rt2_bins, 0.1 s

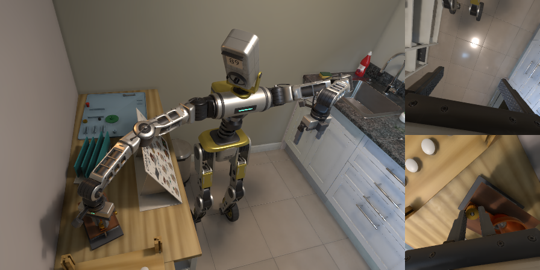R 360 -708 125, 0 1 -100, -53 -85 0, 24. L 365 173 343, 0 0 -100, 0 100 0, 110. Base. Camera 949 -608 1047, -68 32 -66, 36 93 8

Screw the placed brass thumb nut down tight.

0 128 128 128 128 128 86 205 128 128 128 128 128 128 0 128 128 128
